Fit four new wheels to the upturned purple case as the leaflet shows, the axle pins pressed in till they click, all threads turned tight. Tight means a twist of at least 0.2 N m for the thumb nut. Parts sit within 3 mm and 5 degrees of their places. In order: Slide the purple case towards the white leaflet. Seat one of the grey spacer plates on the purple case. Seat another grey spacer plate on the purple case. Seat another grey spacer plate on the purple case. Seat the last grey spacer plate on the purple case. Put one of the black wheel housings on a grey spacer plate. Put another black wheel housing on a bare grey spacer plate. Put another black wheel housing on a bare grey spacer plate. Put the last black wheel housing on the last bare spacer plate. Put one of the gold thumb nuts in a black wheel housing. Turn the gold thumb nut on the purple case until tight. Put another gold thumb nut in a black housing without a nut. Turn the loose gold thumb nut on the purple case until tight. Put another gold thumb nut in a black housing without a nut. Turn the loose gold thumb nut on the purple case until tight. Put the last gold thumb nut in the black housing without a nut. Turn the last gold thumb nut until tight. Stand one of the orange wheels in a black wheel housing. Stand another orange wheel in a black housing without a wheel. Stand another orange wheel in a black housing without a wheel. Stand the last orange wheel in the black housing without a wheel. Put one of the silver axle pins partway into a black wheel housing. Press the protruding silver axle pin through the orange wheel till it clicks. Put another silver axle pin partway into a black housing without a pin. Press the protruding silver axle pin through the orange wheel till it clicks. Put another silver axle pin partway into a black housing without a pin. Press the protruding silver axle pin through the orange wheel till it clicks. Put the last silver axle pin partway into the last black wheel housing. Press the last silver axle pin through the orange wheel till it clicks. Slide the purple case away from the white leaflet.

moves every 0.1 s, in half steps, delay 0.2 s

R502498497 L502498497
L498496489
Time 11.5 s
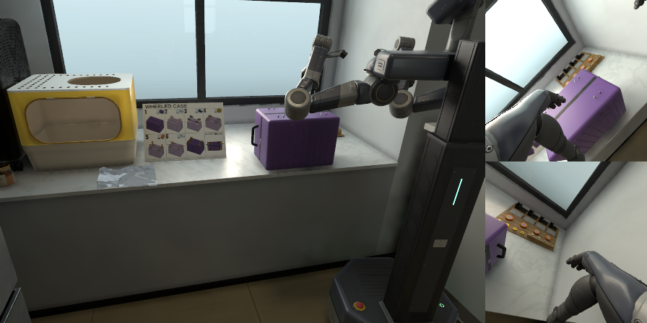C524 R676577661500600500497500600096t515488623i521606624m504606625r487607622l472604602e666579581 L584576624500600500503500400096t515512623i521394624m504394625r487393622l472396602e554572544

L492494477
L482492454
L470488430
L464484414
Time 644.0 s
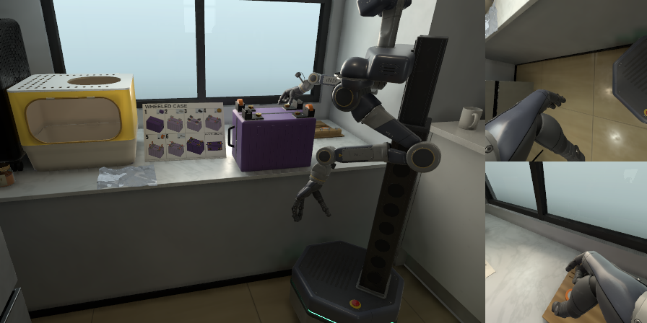C524 R568627741444580479465500594044t515506625i515587626m506543574r490540566l478539560e672584683 L572670512525586455579456458096t515512623i521394624m504394625r487393622l472396602e643595483

R517622534498536515500e477566472
R514618523501526510500e469560474
R509592512501516506500
R506560506501508503500
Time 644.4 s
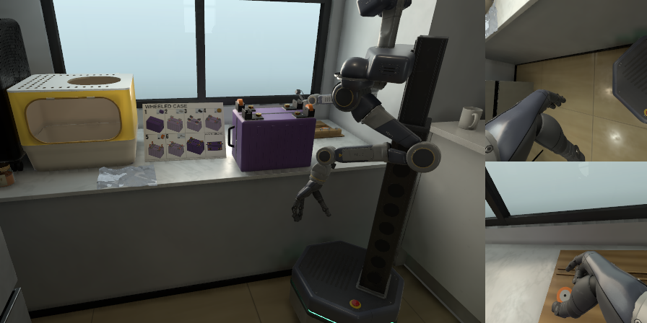C524 R571653750430572494492500600044t515506625i515587626m506543574r490540566l478539560e667599678 L572670512525586455579456458096t515512623i521394624m504394625r487393622l472396602e643595483

R503528502
hold
hold
hold
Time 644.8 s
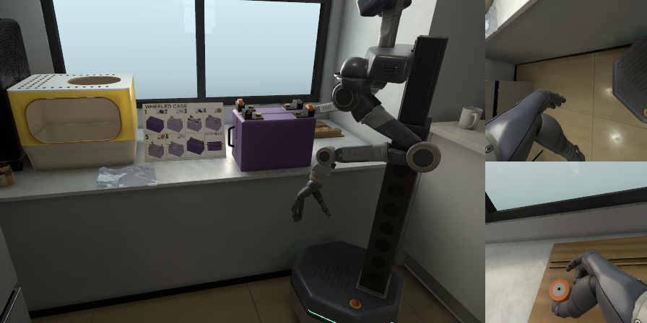C524 R572661751429571497496500600044t515506625i515587626m506543574r490540566l478539560e664602676 L572670512525586455579456458096t515512623i521394624m504394625r487393622l472396602e643595483

hold
R498506499
R497516498
R495524497
R495530497
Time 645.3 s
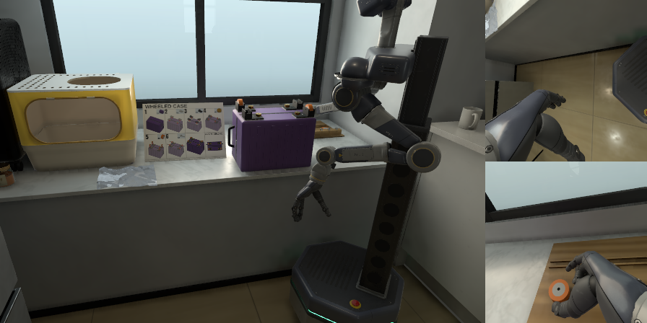C524 R571663751429571497495500600044t515506625i515587626m506543574r490540566l478539560e663602676 L572670512525586455579456458096t515512623i521394624m504394625r487393622l472396602e643595483

R492528498
R494524499
R496518500
R498512499
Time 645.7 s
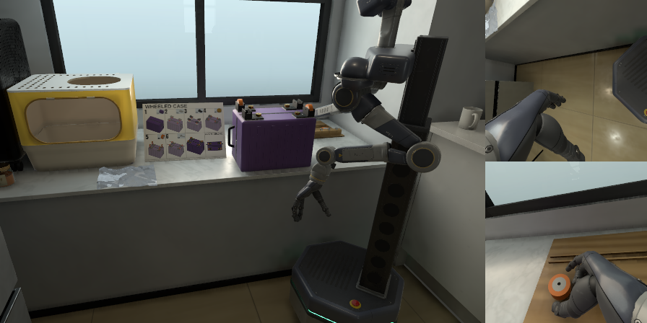C524 R569669751429571497495500600044t515506625i515587626m506543574r490540566l478539560e659604676 L572670512525586455579456458096t515512623i521394624m504394625r487393622l472396602e643595483

R499506497
hold
hold
hold
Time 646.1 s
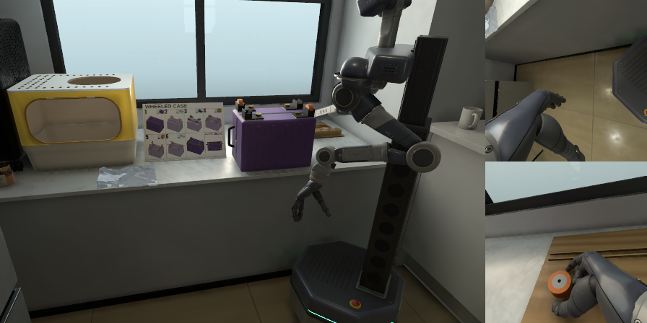C524 R569671751429571497496500600044t515506625i515587626m506543574r490540566l478539560e657606675 L572670512525586455579456458096t515512623i521394624m504394625r487393622l472396602e643595483

hold
hold
hold
R500496500
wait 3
Rt500504500i500496500
hold
Ri500496500
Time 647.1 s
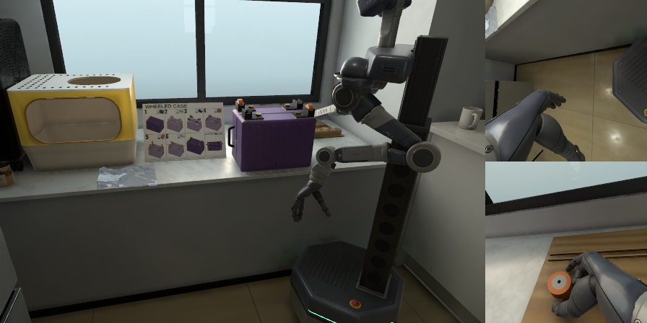C524 R569671751429571497496500600043t515507625i515587626m506543574r490540566l478539560e657605675 L572670512525586455579456458096t515512623i521394624m504394625r487393622l472396602e643595483

Rt500503500i500496500
Rt500503500i500495500
Rt500503500i500495500
Rt500503500i500495500
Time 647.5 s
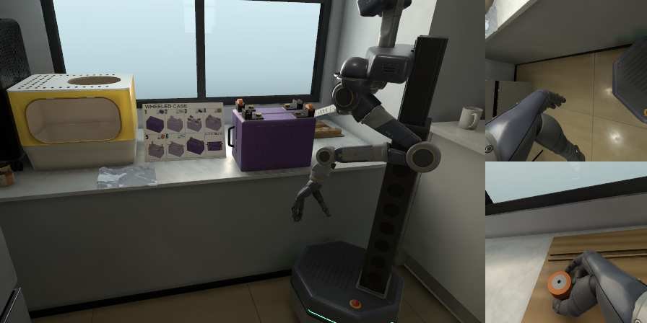C524 R569671751429571497496500600036t515511625i515581626m506543574r490540566l478539560e657605675 L572670512525586455579456458096t515512623i521394624m504394625r487393622l472396602e643595483

Rt500503500i500495500
Rt500504500i500495500
Rt500504500i500494500
Ri500496499
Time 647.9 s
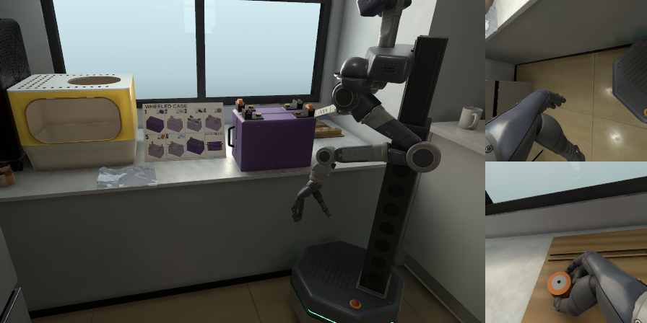C524 R569671751429571497496500600030t515515625i515575626m506543574r490540566l478539560e657605675 L572670512525586455579456458096t515512623i521394624m504394625r487393622l472396602e643595483

Rt501510499i501490498m500500498r500501498l501501498
Rt502517497i502484496m500500497r500500497
Rt501518497i502484497m500500497r500500497l501501497
R501496498t501519496i502482496m500500497r500500497e501494506
Rt501518497m500500497r500500497l500500498e501492506
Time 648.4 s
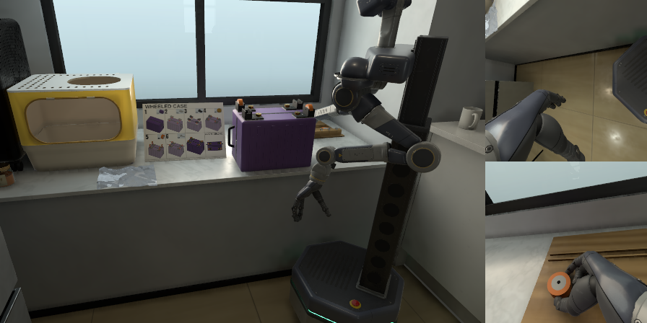C524 R569671751429571497496500600027t515516624i515573625m506543572r490540564l479540558e657605675 L572670512525586455579456458096t515512623i521394624m504394625r487393622l472396602e643595483

R500492500m500500497r500500497l500500498
R499490497m500500497r500500497l500500498
R499482497
R501472498m500500497r500501497l500501498e516492505
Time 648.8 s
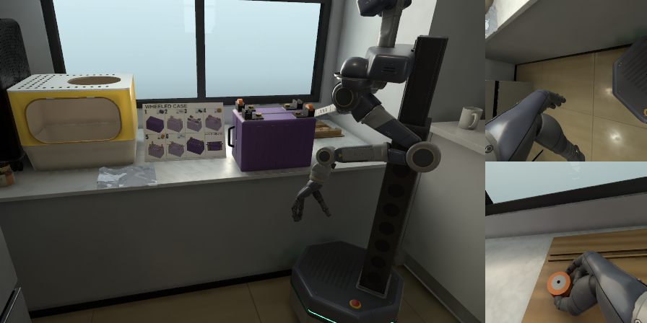C524 R569670751429571497496500600027t515517624i515573625m506543568r490540560l479540555e657603676 L572670512525586455579456458096t515512623i521394624m504394625r487393622l472396602e643595483

R501468498
R501472498
R501478498m500501498r499501499l500501498
R499488497
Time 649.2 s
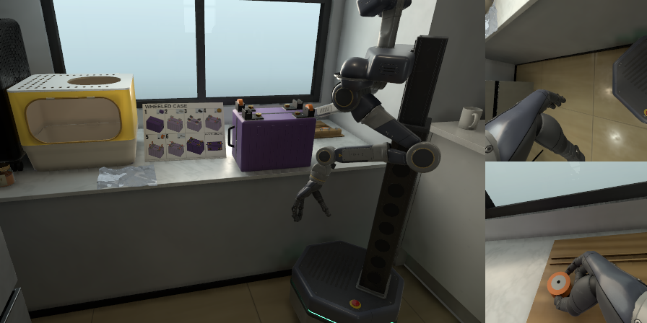C524 R569665751429571497496500600027t515517624i515573625m506543565r490541557l478541553e661602677 L572670512525586455579456458096t515512623i521394624m504394625r487393622l472396602e643595483

hold
Rm500501499r500502499
hold
R502488497
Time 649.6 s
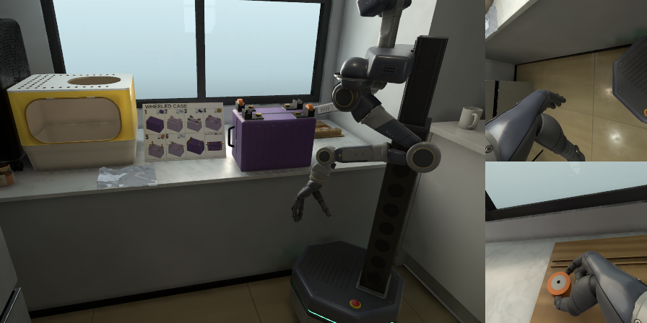C524 R569663751429571497496500600028t515517624i515573625m506545563r490542556l478542551e661602677 L572670512525586455579456458096t515512623i521394624m504394625r487393622l472396602e643595483

R502470497500498500500
R500442496501494498500
R500410493500490496500e531464514
R501390487501484491500e537444523
